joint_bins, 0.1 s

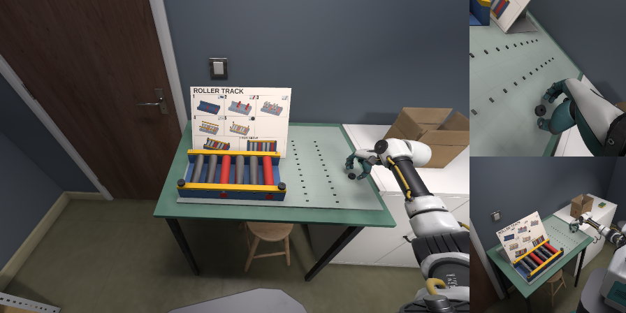R joints 19 51 68 60 -60 -21, 478 -596 52, 0 0 -100, 100 2 0, 41, tips 15 18 125, 24 75 125, 6 75 125, -10 40 66, -21 39 60. Torso joints 448. Base. Camera 71 -23 653, 69 -14 -71, -20 -98 0

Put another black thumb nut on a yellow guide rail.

127 127 126 128 131 126 110 128 128 128 128 128 128 128 128 128 128 128 128 128 128 128 128 128 128 128
